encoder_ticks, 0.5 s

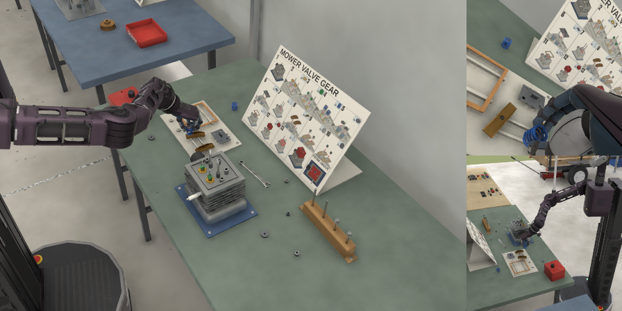R joints 72 1 -98 67 38 -66 82, 578 95 92, 0 0 -100, 100 0 0, 16, tips 12 24 104, 21 52 106, 6 53 105, -8 36 48, -18 34 43. Torso joints 734. Base. Camera 401 -1030 1080, 20 68 -70, 96 -27 1
2862,2062,932,2808,2475,1300,2982,16,12,24,104,21,52,106,6,53,105,-8,36,48,-18,34,43,734,0,0,2048

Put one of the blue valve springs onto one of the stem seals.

2962,2179,872,3084,2527,1134,3208,1,14,34,102,19,47,104,5,49,104,-9,36,47,-18,35,42,735,0,0,2048
